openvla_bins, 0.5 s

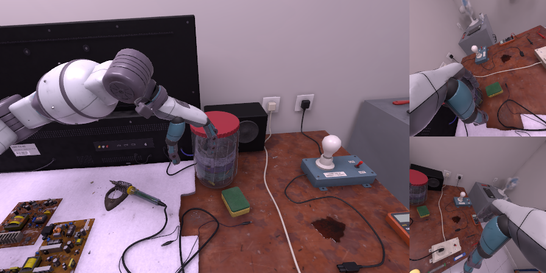R 214 30 154, 5 85 53, 67 -42 61, 119, tips 21 -14 152, 30 130 154, 6 130 155. L -33 44 580, 4 85 53, -89 26 -36, 76, tips 22 -11 154, 30 -107 155, 6 -108 154. Camera 1340, -5 -85 -53

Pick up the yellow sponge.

128 128 128 128 128 128 255 128 128 128 128 128 128 128 128 128 200 171 168 128 148 140 175 128 128 128 128 128 128 128 128 128
